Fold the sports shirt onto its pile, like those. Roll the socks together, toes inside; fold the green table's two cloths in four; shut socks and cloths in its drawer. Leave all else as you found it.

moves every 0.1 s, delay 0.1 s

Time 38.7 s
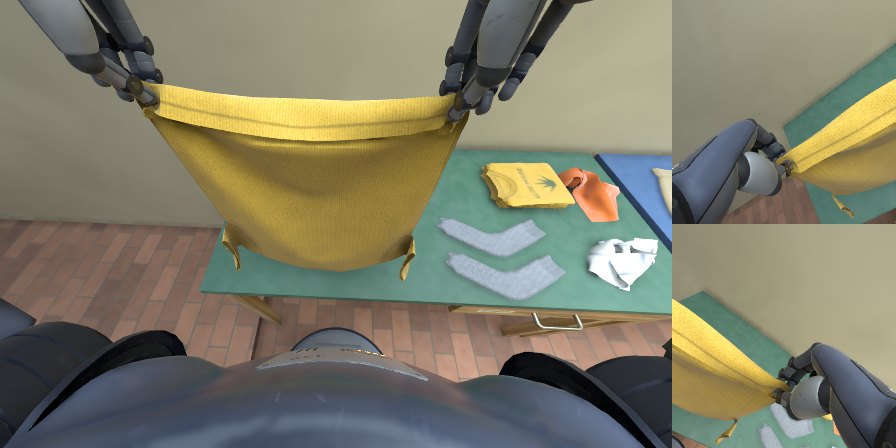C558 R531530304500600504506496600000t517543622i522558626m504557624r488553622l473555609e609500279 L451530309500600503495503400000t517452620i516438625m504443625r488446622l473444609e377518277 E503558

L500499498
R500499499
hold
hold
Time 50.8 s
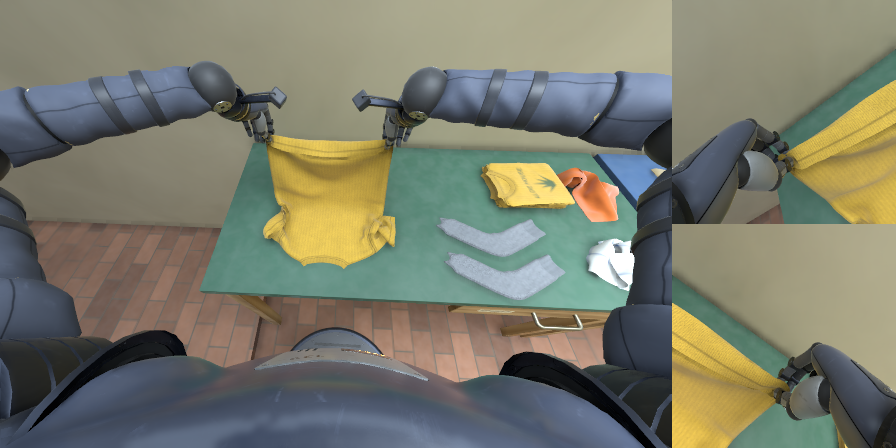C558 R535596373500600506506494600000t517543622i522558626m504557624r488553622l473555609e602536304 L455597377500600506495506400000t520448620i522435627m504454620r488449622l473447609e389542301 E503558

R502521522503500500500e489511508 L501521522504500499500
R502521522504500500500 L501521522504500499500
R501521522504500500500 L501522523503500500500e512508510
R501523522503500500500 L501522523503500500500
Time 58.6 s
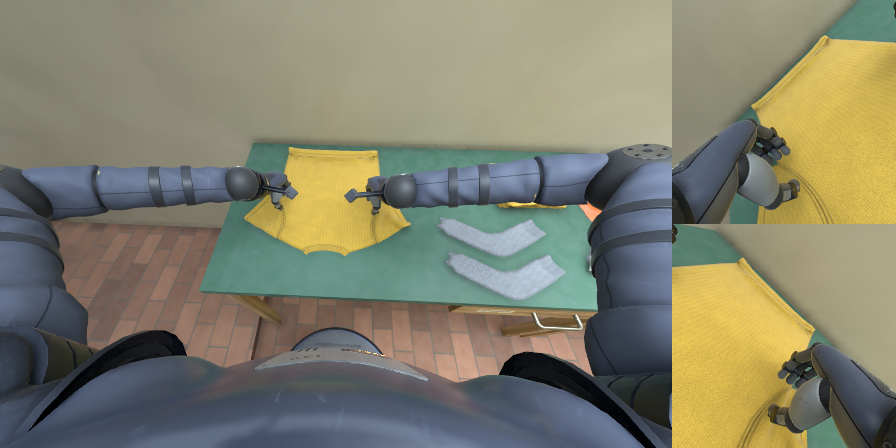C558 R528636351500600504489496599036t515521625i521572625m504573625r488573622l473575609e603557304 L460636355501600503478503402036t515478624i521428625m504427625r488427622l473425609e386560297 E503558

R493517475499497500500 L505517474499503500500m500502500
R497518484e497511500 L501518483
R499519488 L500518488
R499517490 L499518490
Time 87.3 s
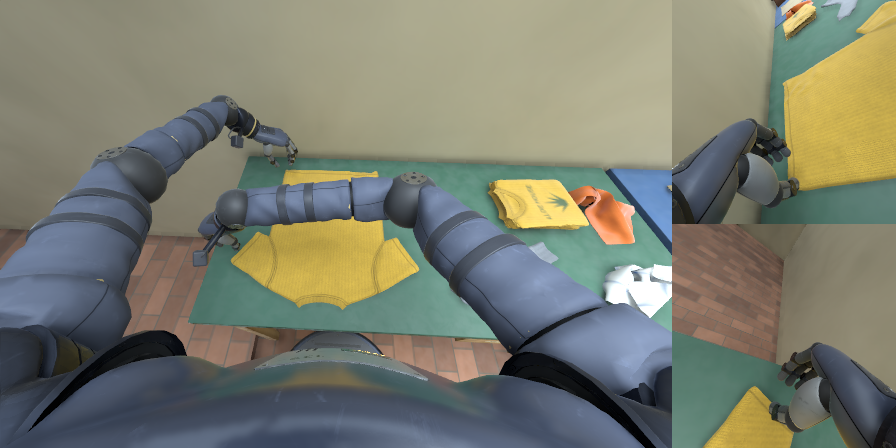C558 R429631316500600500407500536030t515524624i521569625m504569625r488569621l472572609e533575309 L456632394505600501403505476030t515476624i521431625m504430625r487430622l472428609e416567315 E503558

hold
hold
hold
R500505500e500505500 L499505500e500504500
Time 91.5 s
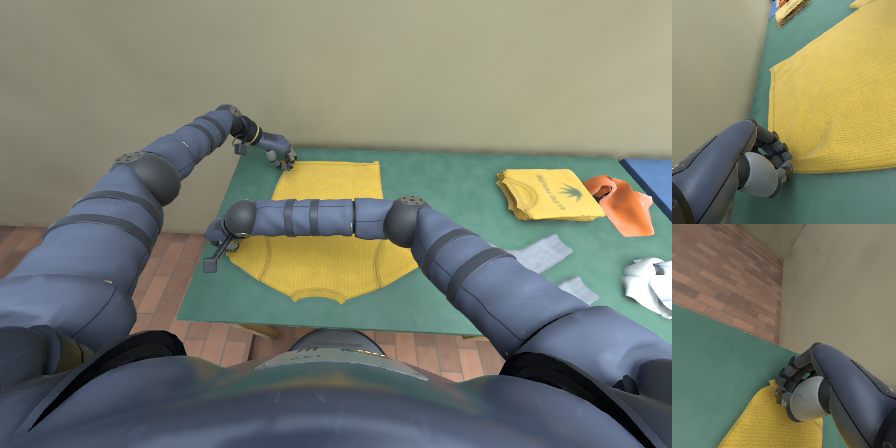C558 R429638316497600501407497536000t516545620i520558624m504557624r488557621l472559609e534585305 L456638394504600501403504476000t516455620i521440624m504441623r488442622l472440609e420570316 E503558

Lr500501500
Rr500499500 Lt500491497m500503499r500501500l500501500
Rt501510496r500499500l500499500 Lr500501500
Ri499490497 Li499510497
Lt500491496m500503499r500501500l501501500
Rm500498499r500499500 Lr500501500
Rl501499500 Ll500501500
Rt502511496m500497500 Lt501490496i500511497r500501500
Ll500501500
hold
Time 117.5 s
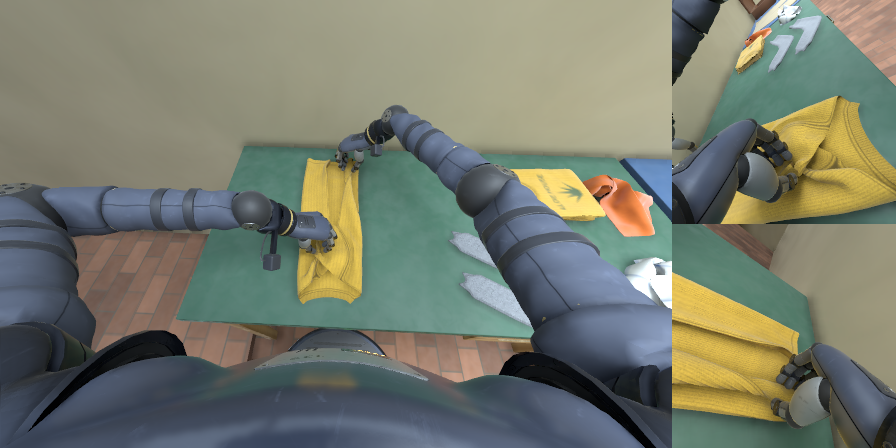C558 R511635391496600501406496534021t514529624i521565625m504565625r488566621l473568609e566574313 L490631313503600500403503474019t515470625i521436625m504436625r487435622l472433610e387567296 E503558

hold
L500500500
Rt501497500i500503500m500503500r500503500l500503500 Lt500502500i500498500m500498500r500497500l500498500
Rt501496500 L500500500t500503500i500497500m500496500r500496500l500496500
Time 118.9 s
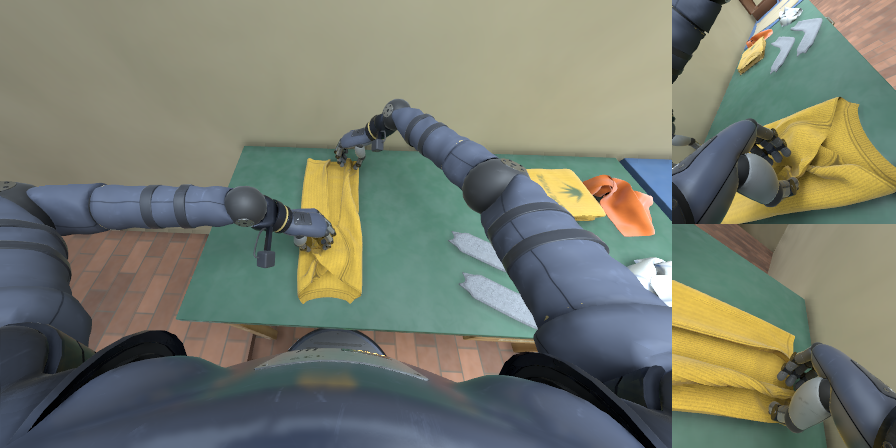C558 R512630391496600501406496534030t515524624i521569625m504569625r487570621l472571609e568571314 L488627313503600501403503474029t514475625i521431626m504431625r487430622l472428610e385565295 E503558

R502484499 L492488500
R509487487500502499500 L489490498500498500500
R518490474500505499500 L485492497500496501500
R523492465499506499500 L483493495500495501500
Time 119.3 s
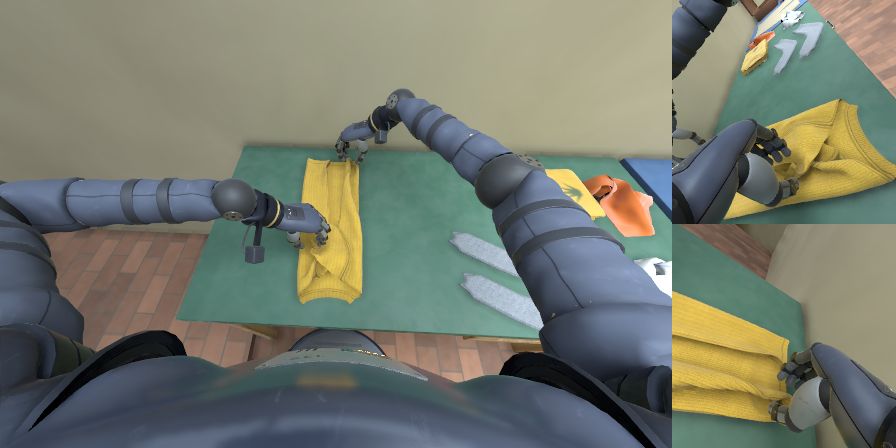C558 R514624389496600501407496535030t515524624i521569625m504569625r487570621l472571609e575569313 L484623313503600501404503473029t514475625i521431626m504431625r487430622l472428610e382561292 E503558

R523492462499506500500e552493480 L483493494499494501500
R522492462499506500500e547491479 L481493495499494501500
R522492463499505499500e542490478 L480493496500494501500
R522492464499505499500 L481493495500495501500
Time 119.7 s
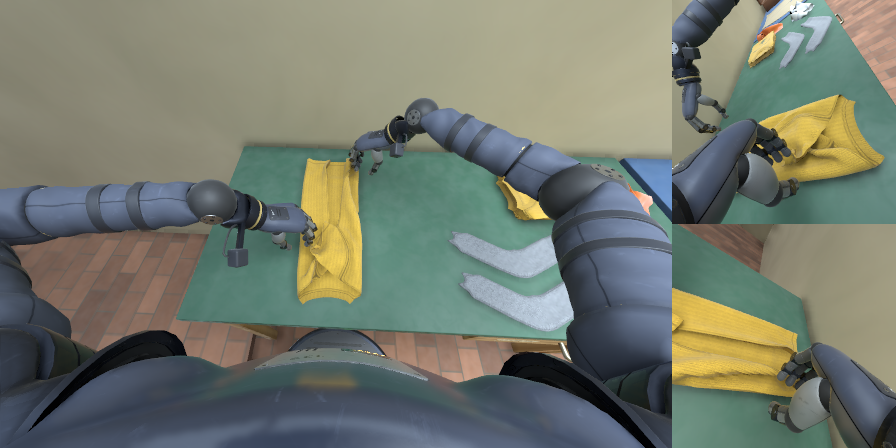C558 R523620374498600501410497544030t515524624i521569625m504569625r487570621l472571609e598566305 L476620311502600500406502465029t514475625i521431626m504431625r487430622l472428610e376558284 E503558

R523491464499506499500 L482493495499495501500
R523491463499506499500 L482493496499494501500
R522492464499506499500 L482493496500494501500
R515495476 L487495497
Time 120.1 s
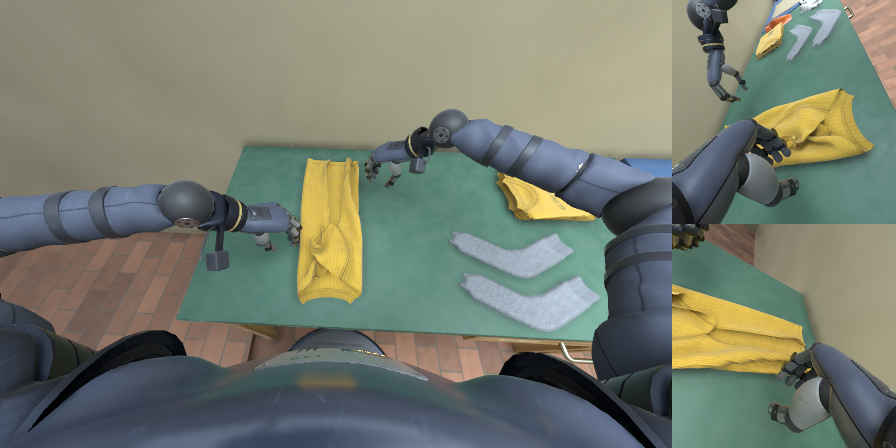C558 R533617358499600501414499552030t515524624i521569625m504569625r487570621l472571609e614562294 L468616309501600500409501458029t514475625i521431626m504431625r487430622l472428610e370555275 E503558

R506498490 L495498498
R500500500499500500500
hold
R500501502t500502500i500499500m500499500r500499500l500499500
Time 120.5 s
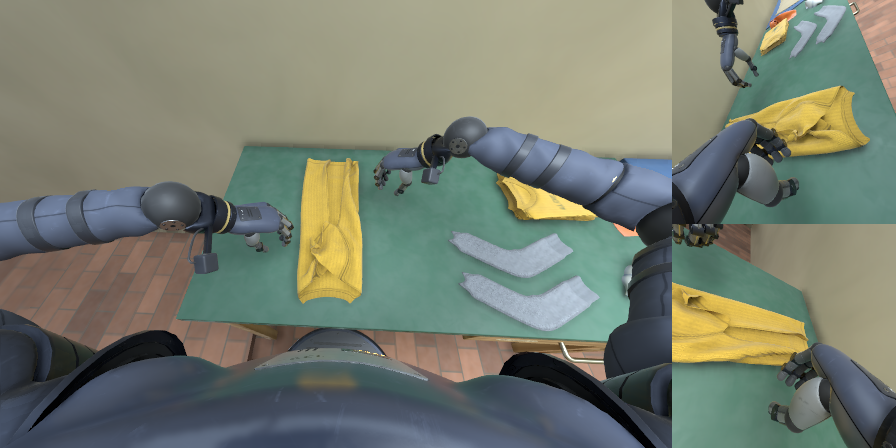C558 R537615352500600500416499555030t515524624i521569625m504569625r487570621l472571609e619561289 L465615309500600500411500455029t514475625i521431626m504431625r487430622l472428610e369554271 E503558

R497504512500497500500t500504500i500498500
R493510527500493500500t500502500m500498500l500498500
R490515537499491500500t500504500i500497500r500498500
R490516540500491500500t500501500i500498500l500498500e468509526
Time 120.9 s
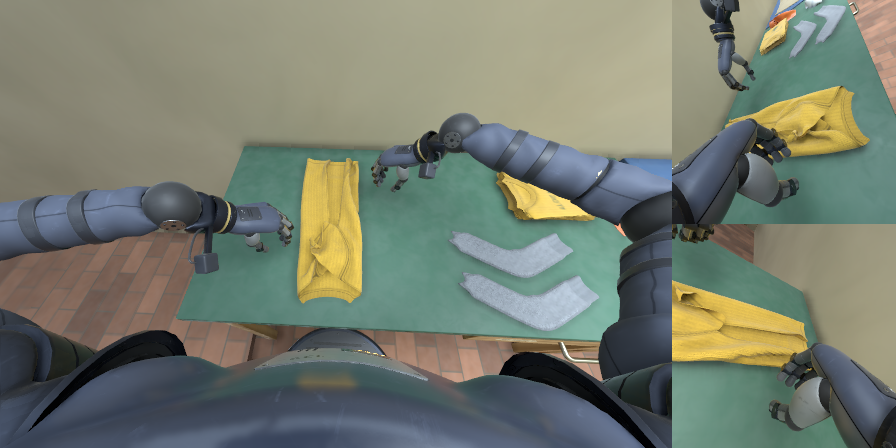C558 R536617358499600500414500551026t515527624i521568625m504568625r488569621l472570609e615563293 L465615309500600500411500455029t514475625i521431626m504431625r487430622l472428610e369554272 E503558

R491514540501492500500t500504499i500498499r500497500e466507525
R491513538501492499500t499500500i500498500m500498500r500499500l500498500
R491514538501491500500t500503500i500498500m500499500r500498500l500498500
R491515538501491500500t501510498i500495499m500497499
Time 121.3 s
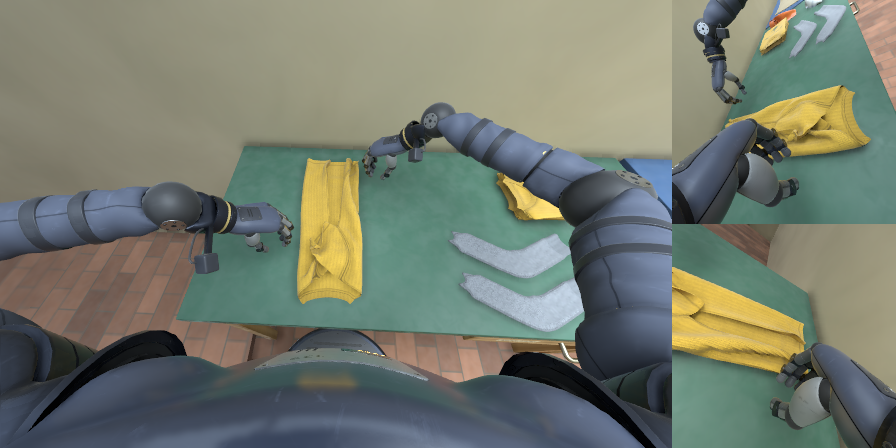C558 R532624374500600499408500539022t515530624i521565625m504567625r488566621l472568609e600567304 L465615308500600500411500455029t514475625i521431626m504431625r487430622l472428610e369554271 E503558

R492513528t500500501i500499500m500498500
R493510514501498499500i500501500
R496508507t499494501
R496507506
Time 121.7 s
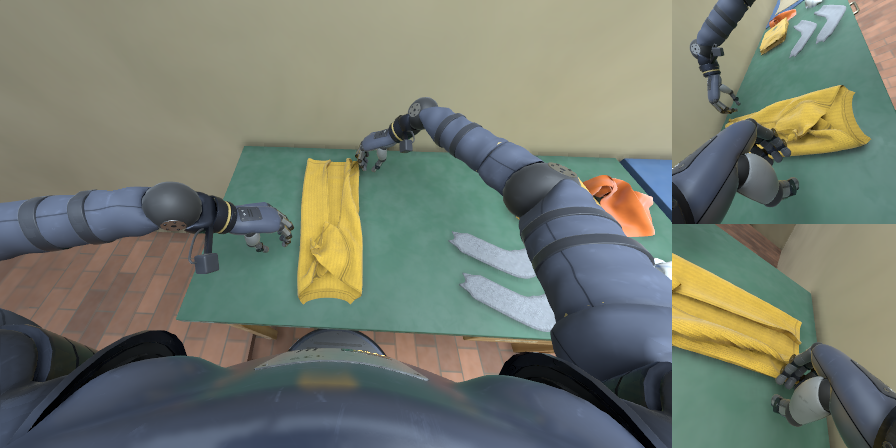C558 R528629385500600499405500531017t515532624i521563625m504565625r488565621l472567609e584570310 L465615308500600500411500455029t514475625i521431626m504431625r487430622l472428610e369554271 E503558

R495508506 L500500500
R494509506
R492506505
R490502502
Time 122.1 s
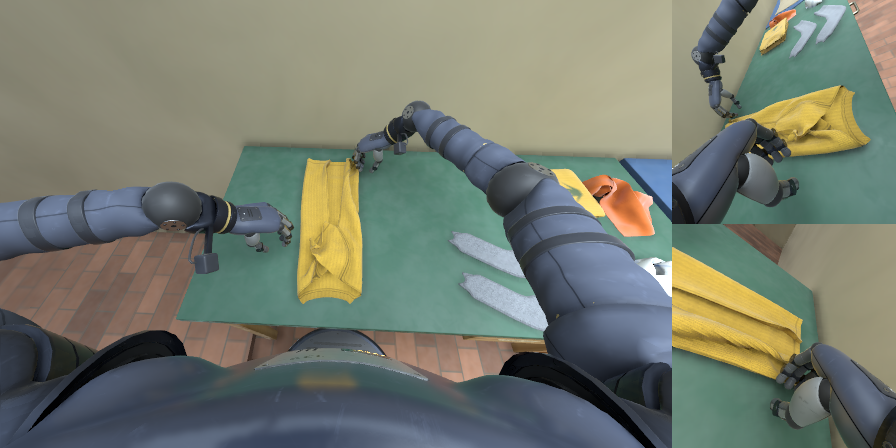C558 R526633388500600500405500531020t515529624i521564625m504564625r488565621l472567609e577572312 L465615308500600500411500455029t514475625i521431626m504431625r487430622l472428610e369554271 E503558

R488500500
R488500500
R488500501
R488500501
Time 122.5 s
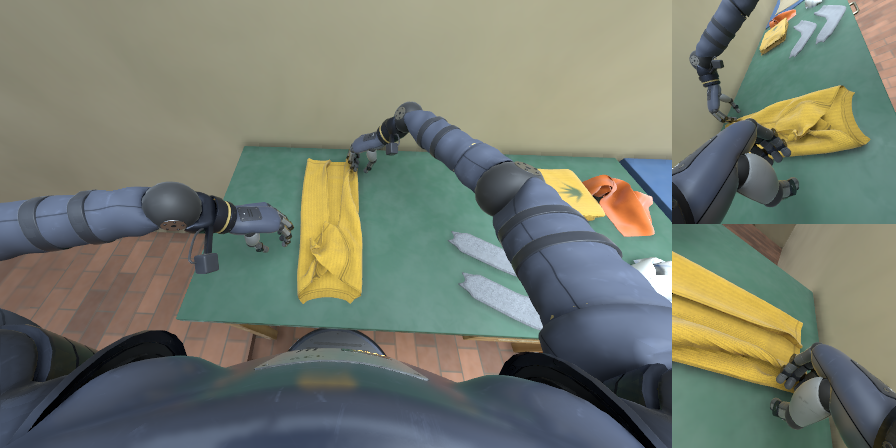C558 R521634389500600500405500531020t515529624i521564625m504564625r488565621l472567609e573572313 L465615309500600500411500455029t514475625i521431626m504431625r487430622l472428610e369554271 E503558

R487500501
R487500500
R488500500
R488501501
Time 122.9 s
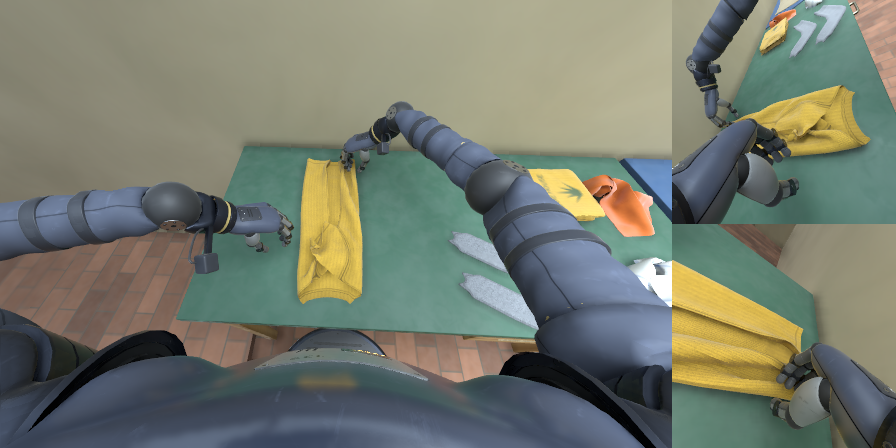C558 R515634389500600500405500531020t515529624i521564625m504564625r488565621l472567609e569572313 L465615308500600500411500455029t514475625i521431626m504431625r487430622l472428610e369554271 E503558

R488501501
R487500500
R488500500
R488499501
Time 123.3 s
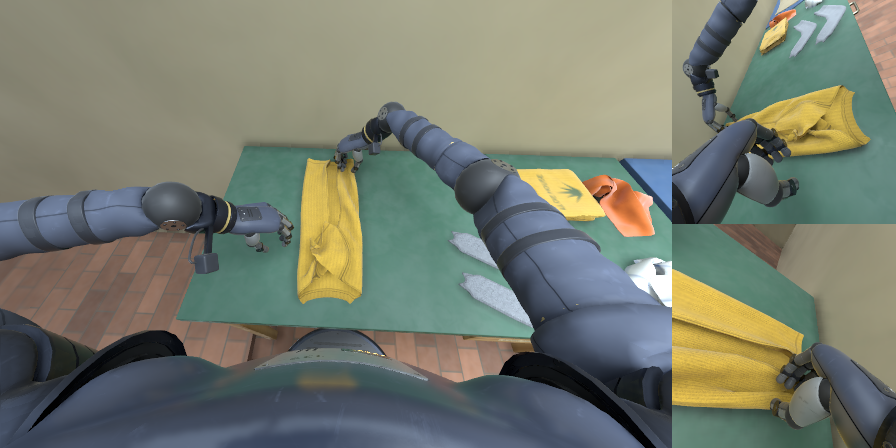C558 R510634389500600500405500531020t515529624i521564625m504564625r488565621l472567609e564572314 L465615308500600500411500455029t514475625i521431626m504431625r487430622l472428610e369554271 E503558

R492493499
R496485496e512491502
R500481494
R501480493
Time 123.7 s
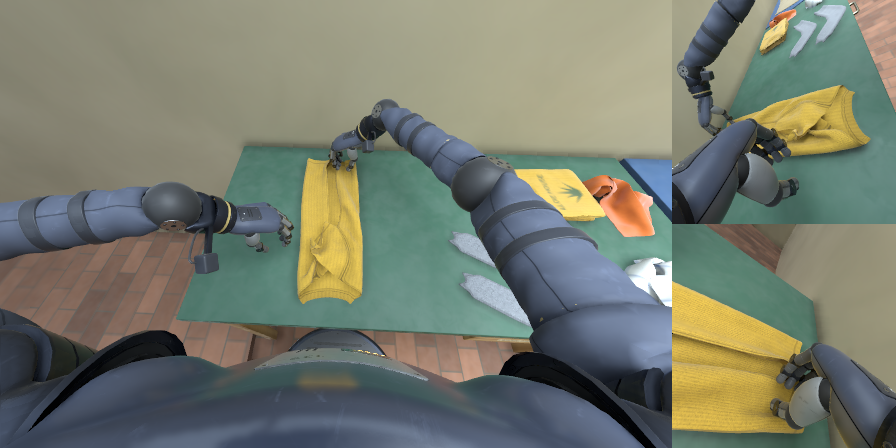C558 R507631389501600500405500531020t515529624i521564625m504564625r488565621l472567609e564570314 L465615308500600500411500455029t514475625i521431626m504431625r487430622l472428610e369554271 E503558

R504486482
R507493468
R510498459
R510498456499500501500e544497486
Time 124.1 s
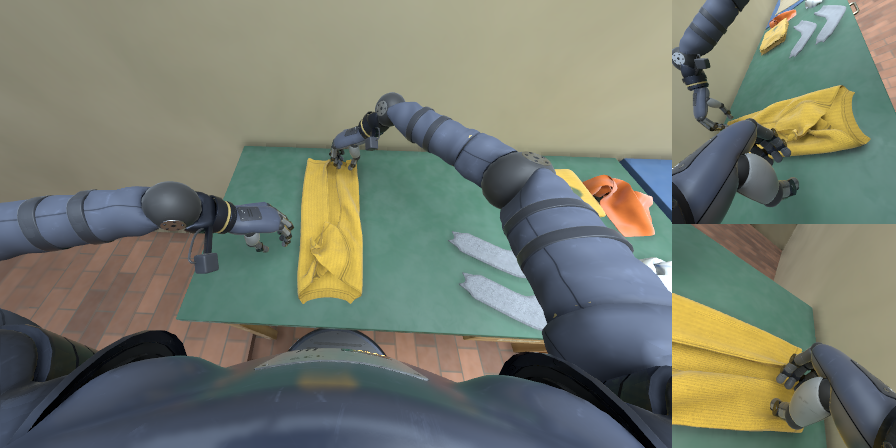C558 R508625381501600501405501531020t515529624i521564625m504564625r488565621l472567609e578568313 L465615308500600500411500455029t514475625i521431626m504431625r487430622l472428610e369554271 E503558

R509498456e540495485
R508497457e535495485
R508498457e532495484
R509498457
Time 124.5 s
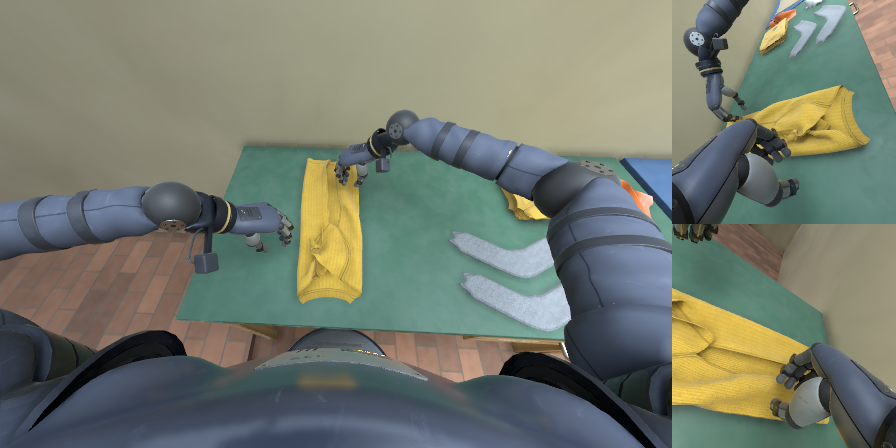C558 R512624363500600500405500531020t515529624i521564625m504564625r488565621l472567609e595566306 L465615308500600500411500455029t514475625i521431626m504431625r487430622l472428610e369554271 E503558

R510498457
R509498458
R509498458
R509498459
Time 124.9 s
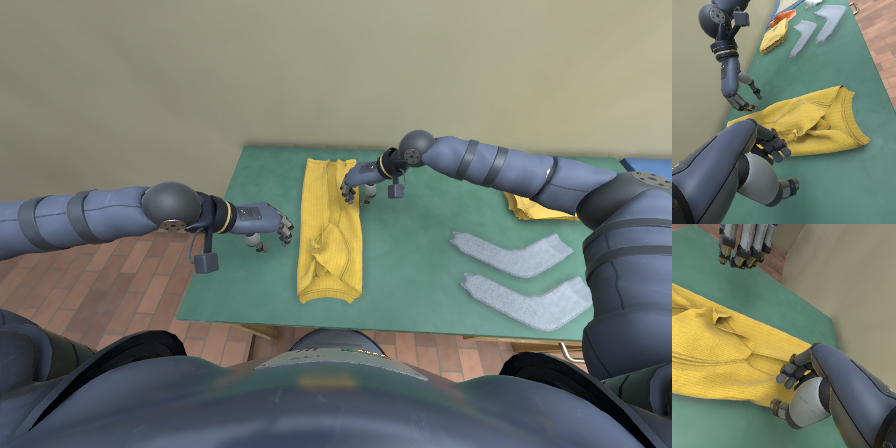C558 R516623345500600500405500531020t515529624i521564625m504564625r488565621l472567609e607565299 L465615309500600500411500455029t514475625i521431626m504431625r487430622l472428610e369554271 E503558

R506499472
R502499489
R500500499
hold
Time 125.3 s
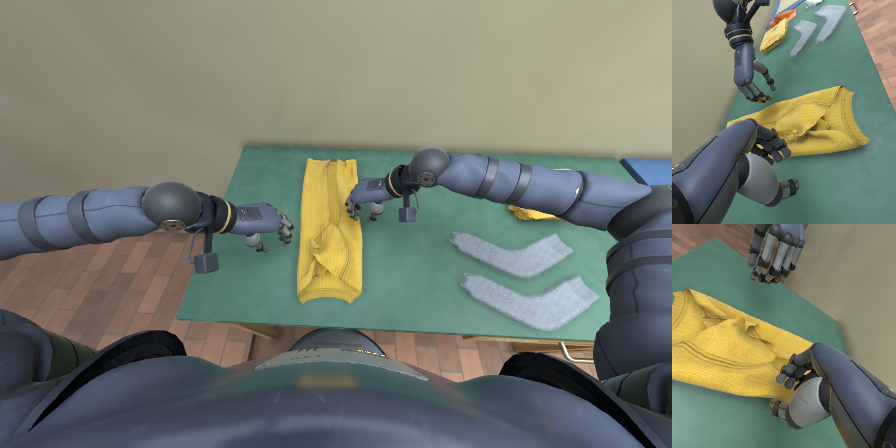C558 R519623333500600500405500531020t515529624i521564625m504564625r488565621l472567609e613564294 L465615309500600500411500455029t514475625i521431626m504431625r487430622l472428610e368554272 E503558

hold
hold
R500502500t500502500r500499500 L506504497500503500500t501505500i500496500m500496500r500496500l500496500
R499506501t501506499i500498500m500498500l500499500 L512508495500507500500t501503500i500497500m500497500r500498500l500497500
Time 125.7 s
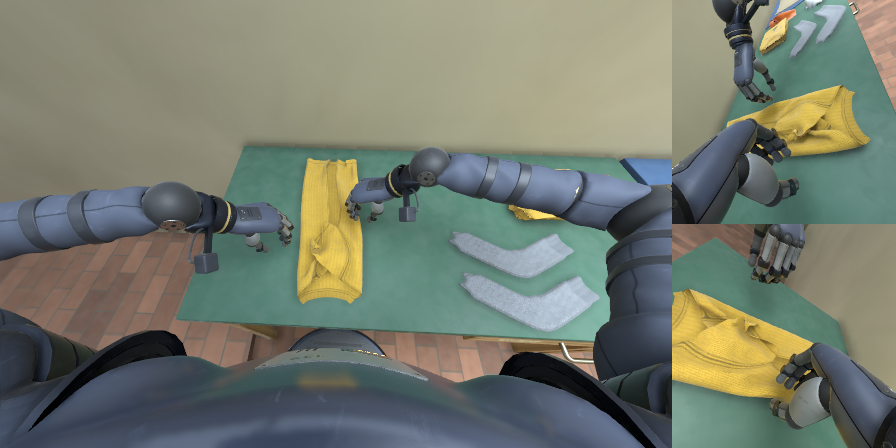C558 R519623333500600500405500531020t515529624i521564625m504564625r488565621l472567609e613564294 L465615308500600500411500455029t514475625i521431626m504431625r487430622l472428610e369554271 E503558

R499508502t500502500i500499500m500499500 L515509494500510500500t500508500i500492500m500492500r500493500l500493500
R500507502t500506498i500497499m500498499r500499500 L515509493500510500500t500502500i500498500m500498500r500498499l500498500
R500507501t499500500i499500500m500499500l500499500 L515509493500509500500t500509500i500492500m500492500r500491499l501492500
R500507500t500497500i500501500m500501500r500499500l500499500 L515509493500509500500t500502500i500498500m500498500r500498500l501498500
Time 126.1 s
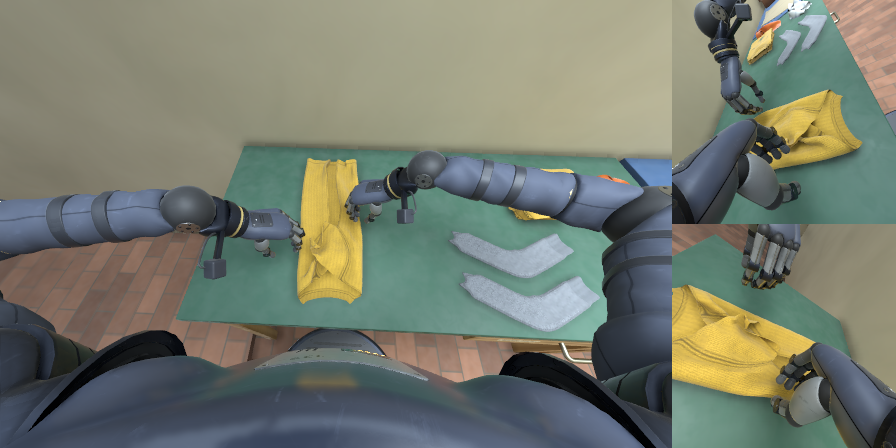C558 R518625333500600500405500531015t515533624i521563625m504563625r488564621l472566609e613566294 L471619306500600500406500467042t515481625i521425626m504425625r487424622l472422610e372557277 E503558

R500507501t500501500i500499500m500499500e499500501 L515509493500509500500t500510500i500490500m500490500r500490500l500491500e511504518
R500507501t500499501i500499500m500499500r500499500l500499500 L515510493500509500500t500502500i500498500m500498500r500499500l500499499
R500506501t500504500 L515509494500509500500t500510500i500491500m500490500r500491500l500494500
R500507501t501510497i500495499m500497499 L514509493500509500500i500493500r500493500l501497499
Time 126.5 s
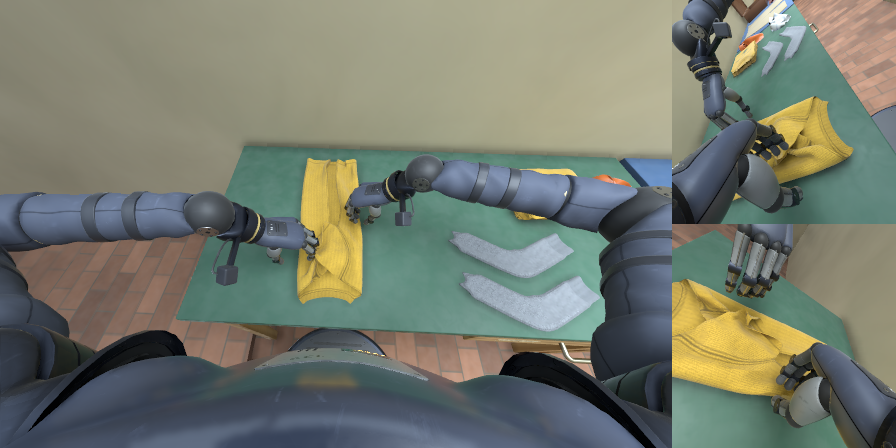C558 R518628334500600500405500531014t515533623i521562625m504562625r488563621l472565609e612566294 L477623303500600500402500480056t515488625i521418626m504418625r487417622l472415610e376559285 E503558

R500507501t500502500i501500500m500499500 L509509495500506500500
R500508500t500496501i500501501m500501501 L503509497l500497499
R500508500m500502501 L501510498
R499507500 L501510499
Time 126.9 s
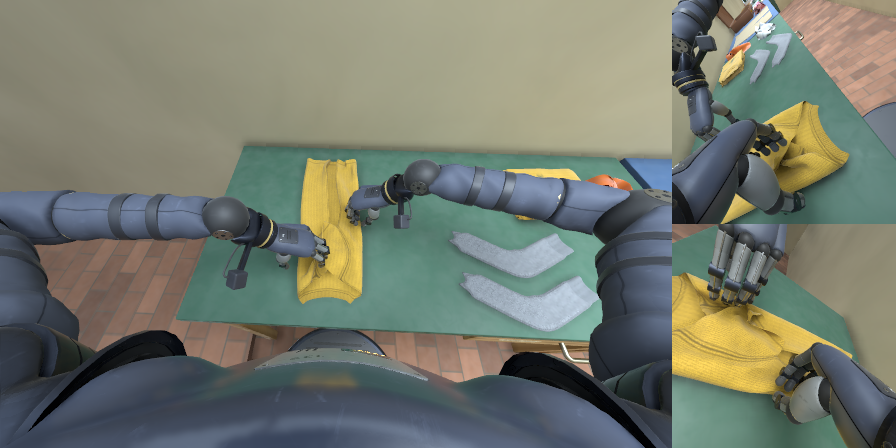C558 R518631334500600500405500531009t515537623i521561625m504561625r488563621l472565609e612568294 L481627301500600500401500488069t515495625i521411626m504411625r487410622l474414610e380562289 E503558

R500507500 L501509499
R500507500 L501509499
R500506499 L501508499
R500504499 L500506500
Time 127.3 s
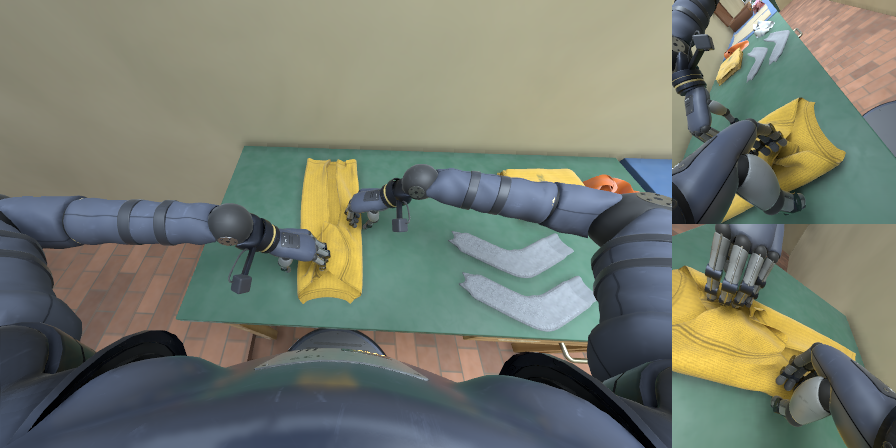C558 R518635334500600500405500531015t515532624i521562626m504562625r488563621l472565609e611569294 L481631301500600500401500488069t515495625i521411626m504411625r487410622l472409609e380564289 E503558

L500505500
R500502500 L500505500
R500502500 L500505500
R500502500 L499505500
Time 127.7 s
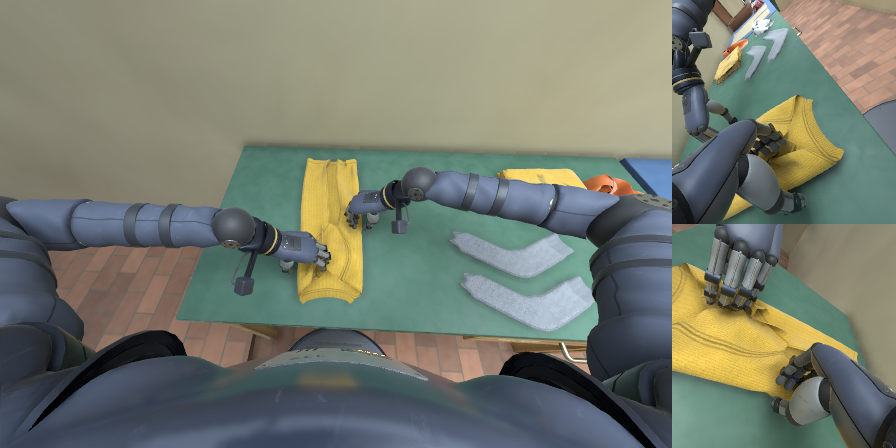C558 R518636334500600500405500531015t515532624i521562626m504562625r488563621l472565609e611570294 L482633301500600500401500488069t515495625i521411626m504411625r487410622l472409609e381566289 E503558

L496503499
L494500499
Ri501500500 L493499499
L492500500
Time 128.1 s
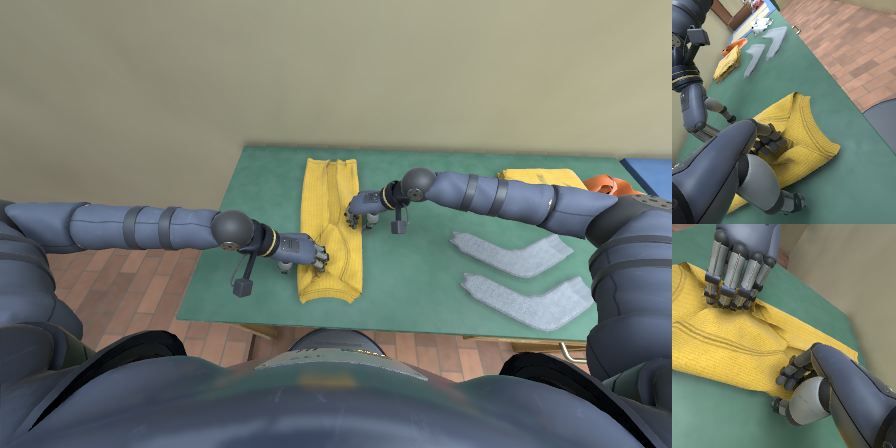C558 R518636334500600500405500531015t515532624i521562626m504562625r488563621l472565609e611570294 L480635300500600500401500488069t515495625i521411626m504411625r487410622l472409609e380566288 E503558

L492500500
L492500500
L492499500
L492499500
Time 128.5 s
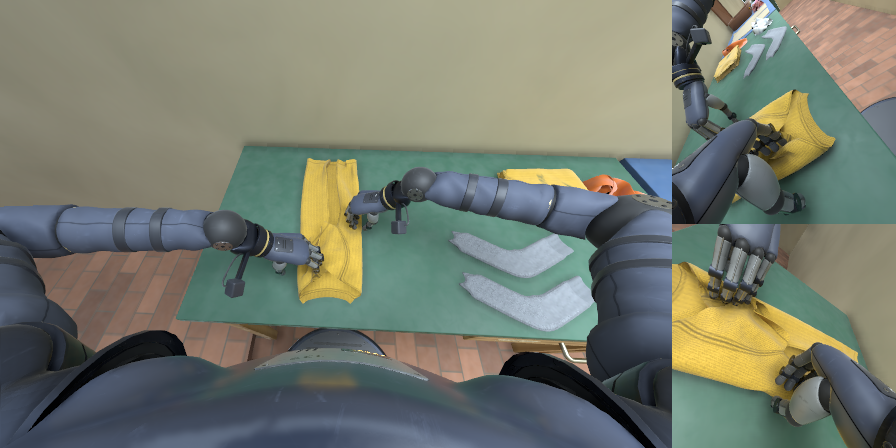C558 R518636334500600500405500531015t515532624i521562625m504562625r488563621l472565609e611570294 L477635300500600500401500488069t515495625i521411626m504411625r487410622l472409609e378564285 E503558

L492500500
L492500500
Ri499500499 L492500500
L493500499
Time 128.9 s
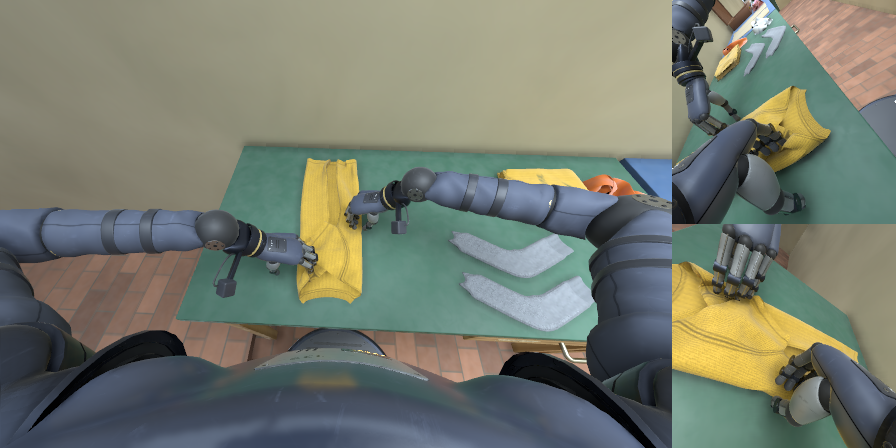C558 R518636334500600500405500531015t515532624i521562626m504562625r488563621l472565609e611570294 L473634300500600500401500488069t515495625i521411626m504411625r487410622l472409609e375563282 E503558

hold
R500501500 L499500500
Ri500500501
hold
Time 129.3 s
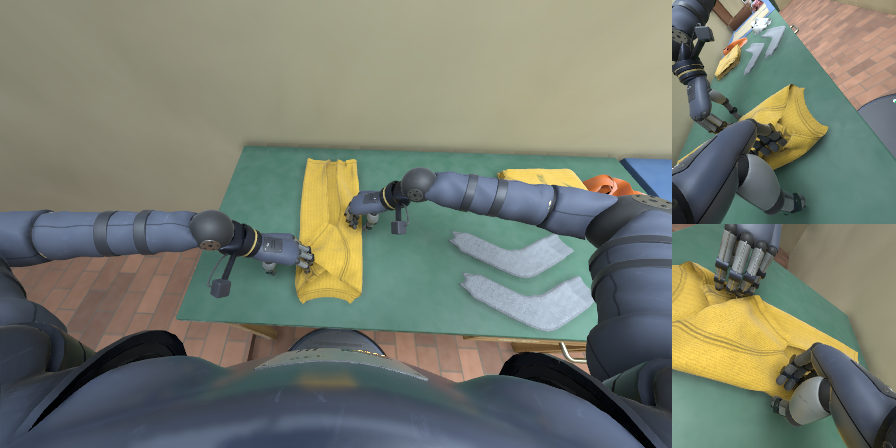C558 R518636334500600500405500531015t515532624i521562625m504562625r488563621l472565609e611570294 L471634300500600500401500488069t515495625i521411626m504411625r487410622l472409609e374562280 E503558

hold
Ri501500500 L497500500
L494500500
L493500500
Rm500499500 L494500499
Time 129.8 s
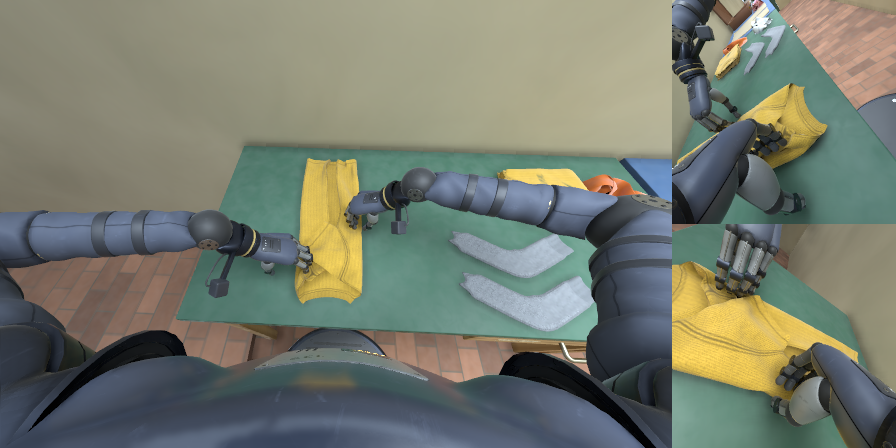C558 R518636334500600500405500531015t515532624i521562625m504562625r488563621l472565609e611570294 L470634300500600500401500488069t515495625i521411626m504411625r487410622l472409609e373561279 E503558

L494500499
L494500500
L493500500
R500500500t500499500i500501501m500501500r500501500l500501500 L494500500t500499500i500502500m500501500r500502500l500501500
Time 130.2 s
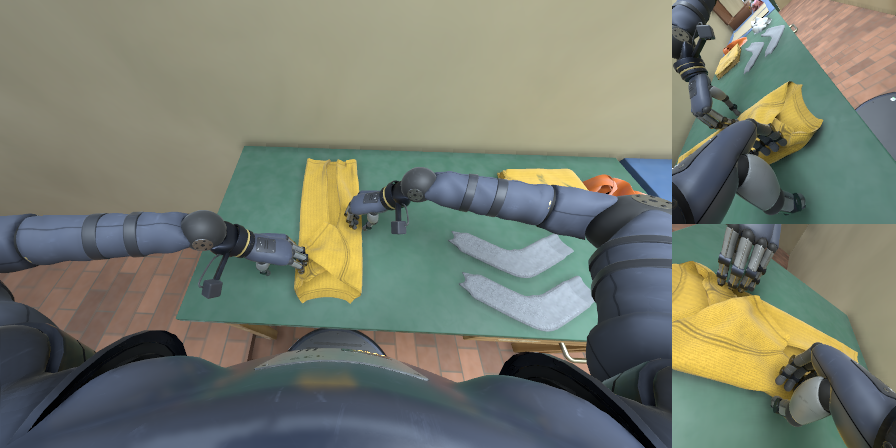C558 R518636334500600500405500531014t515532624i521562625m504561625r488563621l472565609e611570294 L468634300500600500401500488069t515495625i521411626m504411625r487410622l472409609e372560277 E503558

R500495499m500502500 L496496500t500496500m500502500r500505500l500504501
R501490498t500498500i499502500m500503500 L499491500t500499500m500503500r500503500l500502500
R501486498r500501500 L500489500t500498500m500501500r500505500l500502500
R501485498t500498500i500502499r500501500l500501500 L500489500t500492500i500505500m500503500l499500499
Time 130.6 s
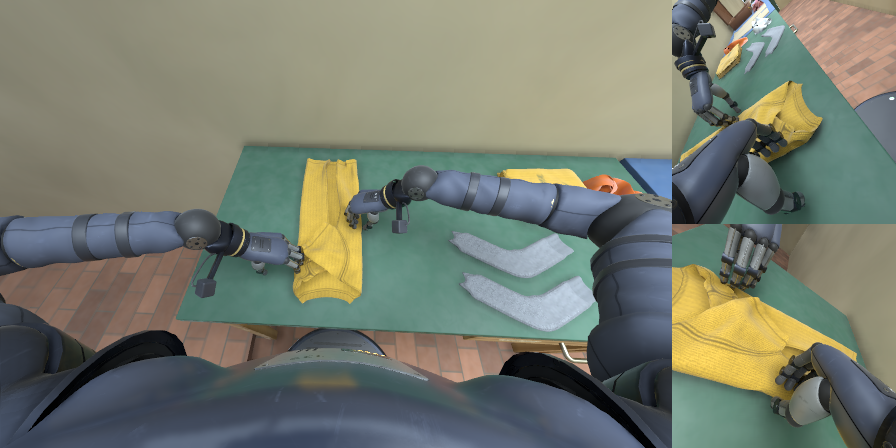C558 R518634334500600500405500531017t515531624i521563626m504563625r488563621l472565609e612569294 L466633300500600500401500488066t515493625i521412626m504412625r487414622l473415610e371559274 E503558

R501485498t500499500i500501500r500501500 L500489500t500501500i500499500m500501500l499499499
R502486496500501500500t500497500i500503500m500503500r500503500l500504500 L500489500500499500500t500495500i500503500m500503500r500503500l499499498
R506489487500505500500r500503500 L498490501500494500500t500499500i500503500m500503500r500501500l499494498
R510492476500509500500t500496500i500504500m500504500r500504500l500504500 L497491501500488500500t500496500i500502500m500501500r500502500l499500498
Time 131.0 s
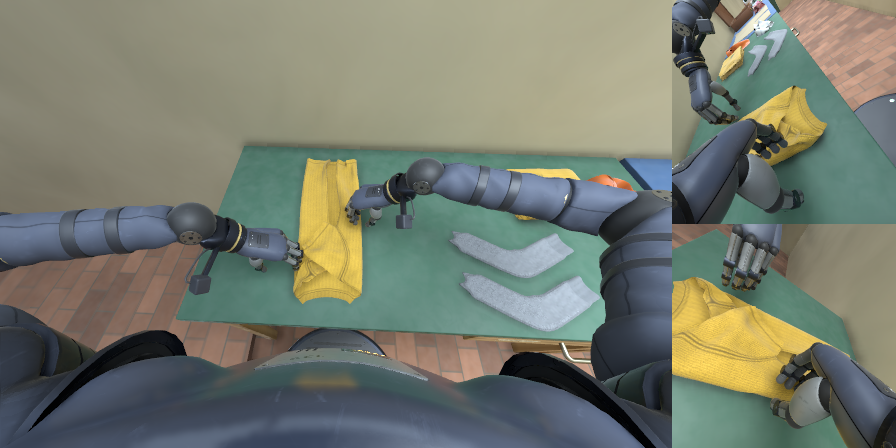C558 R519628333500600500405500532021t515529624i521564625m504565625r488565621l472567609e613567293 L466628300500600500401500488061t515491625i521414626m504414625r487417622l473417611e370557273 E503558

R512493470500511500500t500496500i500504500m500503500r500504500l500503500 L496492500500486500500t501490499i500505500m500503500r500502500l500501499
R513492469500512500500t500496500i500504500m500503500r500504500l500503500e518495480 L496493500500485500500t500497500i500504500m500505500r500505500l500504500
R513493470500512500500t500496500i500504500m500504500r500504500l501504500e517497479 L495493502500485500500t500497500i500504500r500504500l500504500
R513493471500512500500t500496500i500503500m500504500r500503500l501504500 L495494502500487500500t499498500i500505500m500505500r500505500l500505500
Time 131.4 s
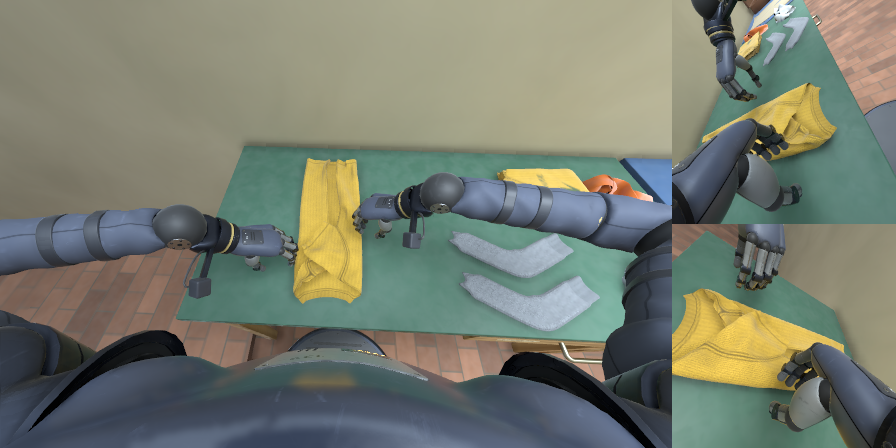C558 R524625321500600500411500546030t515525624i521569625m504569625r488570621l472571609e621565286 L464625300500600500405500469049t516483625i521419626m504418625r487420622l473418609e368556269 E503558

R513493470499512500500t500496500i500504500m500504500r500504500l500504500 L497496502500491500500i500505500m500505500
R512493472499511500500m500503500l500503500 Lt500495499i500503499m500502499
R507496482 Lt501488498i500506499m500504499l500501500
Lt500498500i500503500m500501500
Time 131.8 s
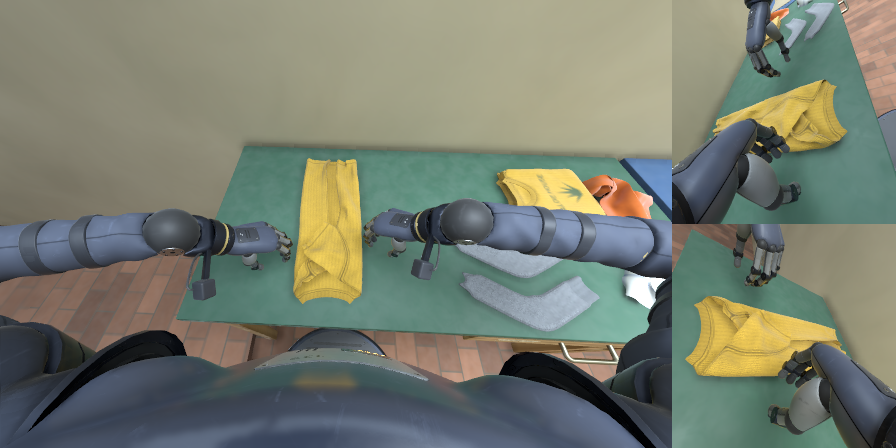C558 R529622309499600500420499560038t515520624i521574625m504574625r487574621l472576609e627566276 L463623301500600500410500456041t515481624i521424626m504424625r487425622l472422609e367556267 E503558

R500500500500500499500 Lt500494499i500505500m500503500
Lt500507501i500498501m500500501
R500500500500500500500 Li500498500
Lt500506501
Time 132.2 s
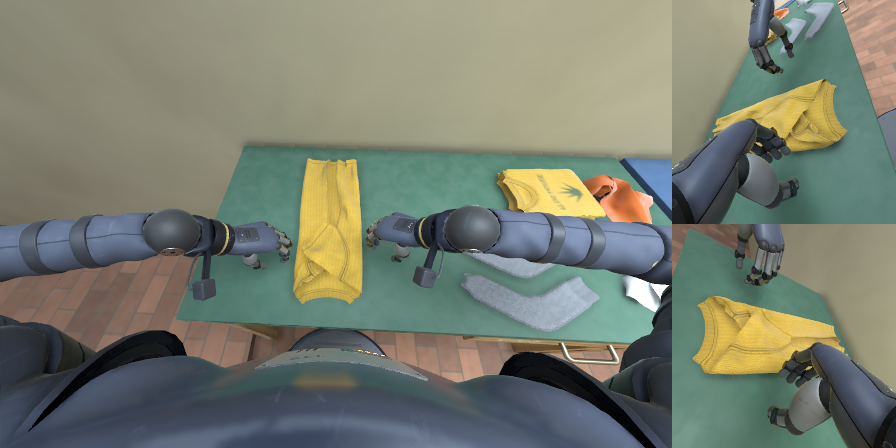C558 R530621307500600500421500562040t515520624i521574625m504574625r487575621l473577609e628566275 L463623301500600500410500456032t515475624i521429625m504426625r487425622l472423609e367556266 E503558

R500500500
hold
hold
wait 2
R500501500 L500500499e500496501
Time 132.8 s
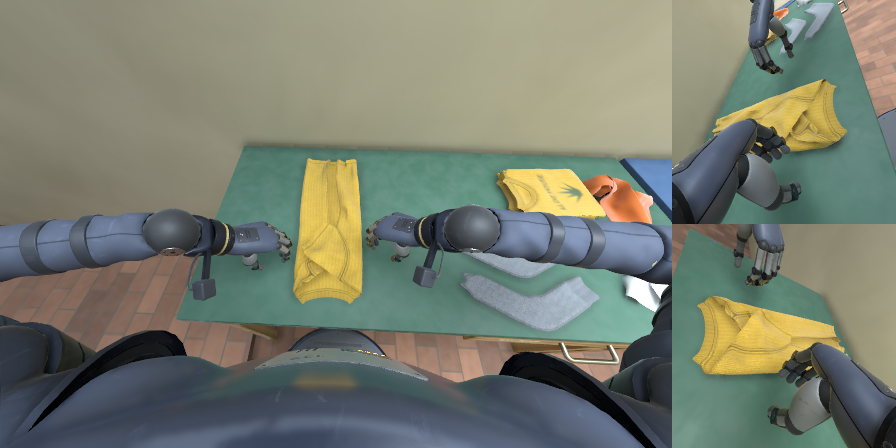C558 R530621307500600500421500562040t515520624i521574625m504574625r487575621l473577609e628566275 L463623301500600500410500456040t515481625i521426625m504426626r487425622l472423609e367556266 E503558

Le500493502
Re499495500 Le501493503
Re499493499 Le502493503
Re499492499 L500501500e502491503
